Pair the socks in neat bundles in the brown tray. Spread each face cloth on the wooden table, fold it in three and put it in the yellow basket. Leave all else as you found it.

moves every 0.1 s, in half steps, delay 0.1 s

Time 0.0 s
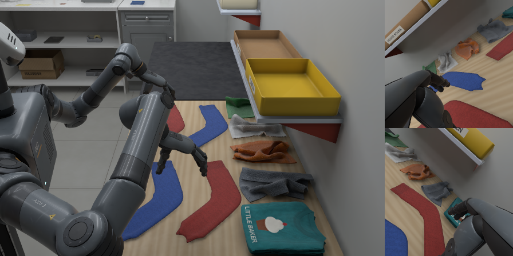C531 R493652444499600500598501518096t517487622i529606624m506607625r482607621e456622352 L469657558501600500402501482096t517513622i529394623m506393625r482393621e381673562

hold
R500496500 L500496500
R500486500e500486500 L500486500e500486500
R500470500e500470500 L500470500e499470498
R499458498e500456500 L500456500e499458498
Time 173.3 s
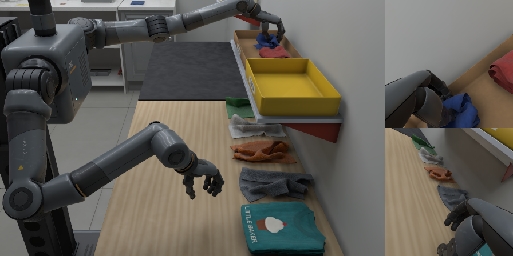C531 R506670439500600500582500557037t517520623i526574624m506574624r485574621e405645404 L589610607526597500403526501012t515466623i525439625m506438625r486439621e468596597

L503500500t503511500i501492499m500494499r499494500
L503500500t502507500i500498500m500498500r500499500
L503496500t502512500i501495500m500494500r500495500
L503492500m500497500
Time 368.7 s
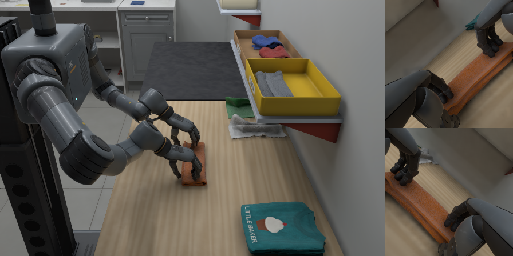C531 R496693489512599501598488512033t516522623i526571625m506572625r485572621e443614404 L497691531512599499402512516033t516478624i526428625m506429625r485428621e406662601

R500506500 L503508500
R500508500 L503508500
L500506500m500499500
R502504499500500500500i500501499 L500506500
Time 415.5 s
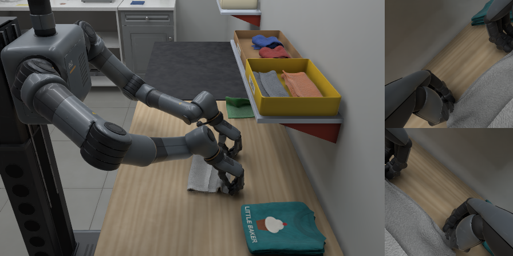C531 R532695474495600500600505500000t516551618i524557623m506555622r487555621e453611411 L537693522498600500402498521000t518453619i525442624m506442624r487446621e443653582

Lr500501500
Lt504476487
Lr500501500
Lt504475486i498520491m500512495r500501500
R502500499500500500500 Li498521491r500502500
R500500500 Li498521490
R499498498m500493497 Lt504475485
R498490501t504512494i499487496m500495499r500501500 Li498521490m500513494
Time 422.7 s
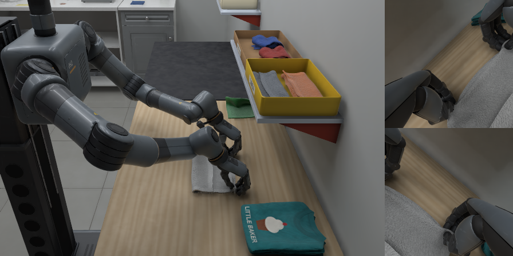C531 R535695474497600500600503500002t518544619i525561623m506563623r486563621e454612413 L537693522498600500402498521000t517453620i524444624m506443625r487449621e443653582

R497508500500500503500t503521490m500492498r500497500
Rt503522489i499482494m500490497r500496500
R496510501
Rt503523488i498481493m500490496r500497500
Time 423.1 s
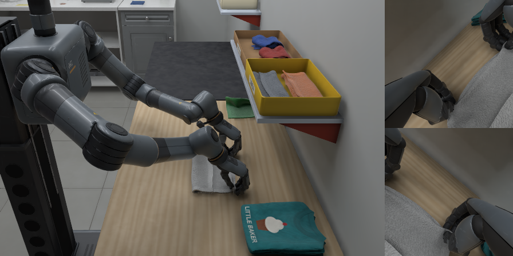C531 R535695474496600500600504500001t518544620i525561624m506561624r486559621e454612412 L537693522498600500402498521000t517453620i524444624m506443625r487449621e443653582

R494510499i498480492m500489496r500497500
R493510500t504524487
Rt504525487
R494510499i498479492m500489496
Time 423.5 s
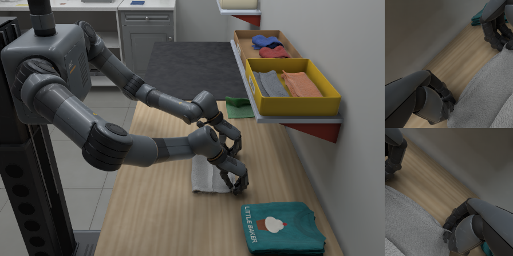C531 R534695474496600500600504500001t518544620i525561624m506561624r487556621e453612412 L537693522498600500402498521000t517453620i524444624m506443625r487449621e443653582

R494510499
R494512499r500499500
Rt504526486i498478491m500488495r500498500
R496510498
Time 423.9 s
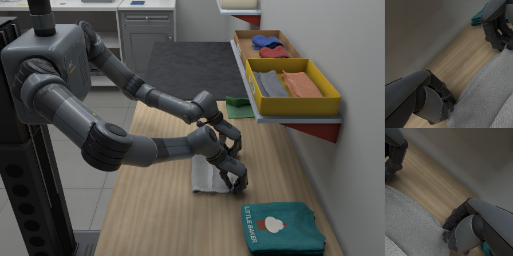C531 R534695474497600500600503500000t518544620i525561625m506560624r487555621e453612412 L537693522498600500402498521000t517453620i524444624m506443625r487449621e443653582

hold
Rt504527485m500488495
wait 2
Ri498478490 L501502502
L500502503
L498502501
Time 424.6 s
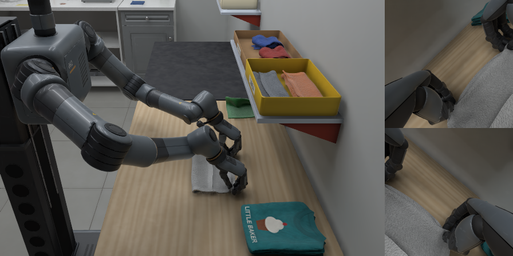C531 R534695474496600500600504500000t518543620i525560625m506560625r487554621e453612412 L537693522498600500402498521000t517453620i524444624m506443625r487449621e443653582

L498498501
L500494503t505476486r500501500
L501494502
L502496499
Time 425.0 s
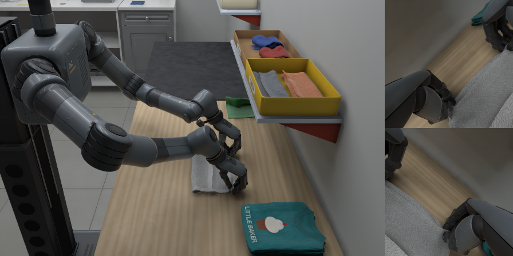C531 R534695474496600500600504500000t518543620i525560625m506560625r487554621e453612412 L537692522498600500402498521000t517450619i524445624m506443625r487449621e443653582

L502498499
hold
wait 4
L503502500
hold
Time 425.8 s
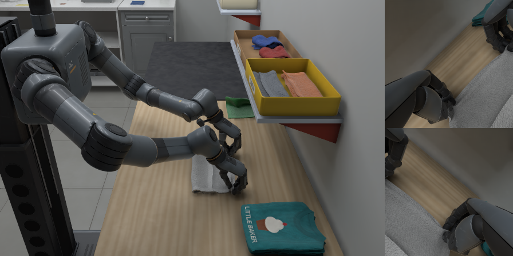C531 R534695474496600500600504500000t518543620i525560625m506560625r487554621e453612412 L537691522498600500402498521000t516450619i524445624m506443625r487450621e443652582

hold
hold
R496504498499500498500 L499496498
R494496499499500496500 L499492498499498496500
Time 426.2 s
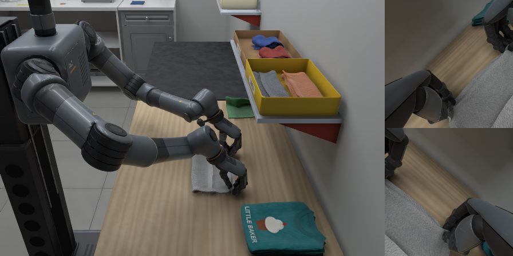C531 R534695474496600500600504500000t518543620i525560625m506560625r487554621e453612412 L537691522498600500402498521000t516450619i524445624m506443625r487450621e443652582

R494486499500500490500 L497488500500498490500
R493476500499498486500 L494484502499500486500
R491474501500498483500 L491482501500498483500
R491476501500498483500 L490482503500498483500
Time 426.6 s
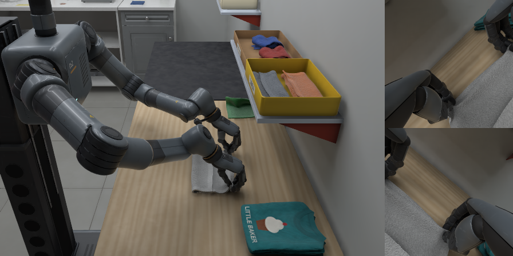C531 R533691474506600500600494501000t518544620i525560625m506560625r487554621e450612408 L536688522507600500402507520000t516450619i524445624m506443625r487450621e440654584

R490476503499498481500 L487482502500498483500
R487478502499498478500 L484482502499498481500
R481480501498498477500 L476482500499498478500
R474482502500498476500 L468482504500498476500
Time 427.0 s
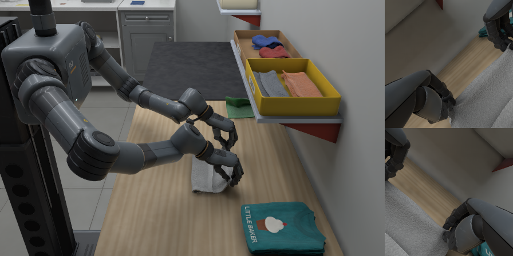C531 R530686474522598499598478503000t518544620i525560625m506560625r487554621e445614405 L533684522522598500404521518000t516450619i524445624m506443625r487450621e434657588

R470484502500498476500i498477490 L464484504498498474500m500513494
R468490504500498476500m500487494e474510484 L462488503498498474500
R470494502500498476500t504527485 L461494501498498477500
R470500502499496478500r500499500 L462500503499498478500i498520491
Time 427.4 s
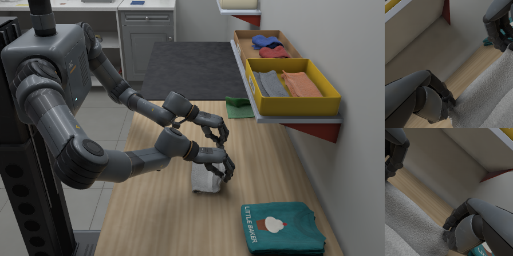C531 R524683475539592499592461504000t518544620i525561625m506560625r487554621e439616401 L526681523540592499409539517000t516450619i524445624m506443625r487450621e423661591

R470506502500496480500 L462506503500498480500e453512514
R470508502499498478500 L462508503500498480500e453510514
R470512502499500481500 L462512503499498481500t505476486i498520490r500501500e453510510
R468516504499498481500 L462516503497498482500
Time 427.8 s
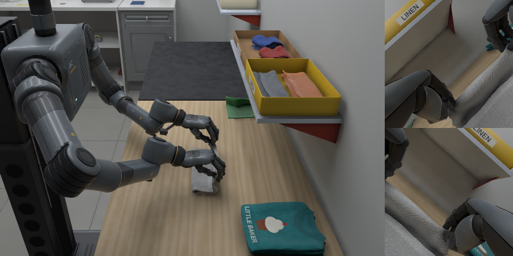C531 R518684475553585499585448506000t518544620i525561625m506561625r487553621e435621400 L518682523553585500416552515000t516450619i524446624m506444625r487450621e413664594

R467520502497498482500 L462520503497498482500m500513494
R467522502498500484500 L462522503500498483500
R473520500501500487500 L468520501501500487500
R480518500499498491500 L476516500499500491500t506475485m500513493
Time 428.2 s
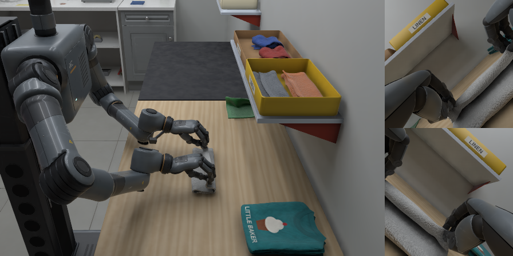C531 R512688476562578499578438507000t518544620i525561625m506561625r487553621e431626400 L511686524562578500423562514000t516450620i524446624m506444626r487451621e403665595

R488510501499498496500 L487510499
hold
hold
hold
hold
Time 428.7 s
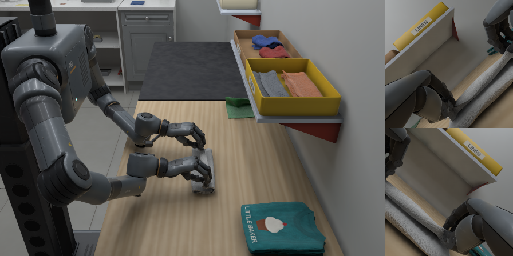C531 R510689476564577499577437508000t518544620i525561625m506561625r487553621e430627400 L509687524564577499424563514000t516450620i524446624m506444626r487451621e401665595

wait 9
R500500500500500503500 L500500503501500502500
R500498500501502504500t504526486 L500500503501500504500t506476486
R500496500500502507500t502519491i498481493m500489495r500501500 L500498500500500507500t504484492i499515494m500510495r500498500
R498494501500500510500t500502500i499492498m500496498r499506500e508486497 L500498500500500510500t502500500i500505498m500504498r500495500
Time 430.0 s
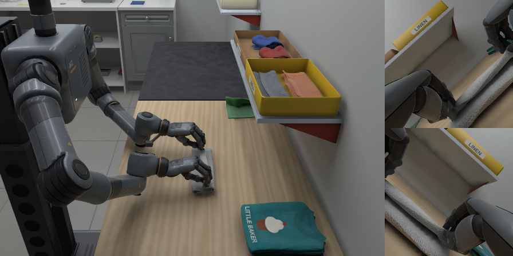C531 R510689476562579499578438507000t518544620i525561625m506561625r487553621e430626400 L509687524562578500422561514000t516450620i524446624m506444626r487451621e402665595

R498494501499500513500t499490503i500499499m500500499r499508500 L498498501499500513500t501516504i501494500m500496499r499490500
R497496500501500514500t499489503i500500499 L497498502501500514500t501513504i500498500m500499499r499494500
R496494501501500514500t499486502i500504499m500504499r499506500 L496496501501500514500t501518503i501493500m500492500r499491500
R494496502501500514500t500492501i500503500m500502500r500502500 L496496501502500516500t500507501i500498500m500497500r500497500
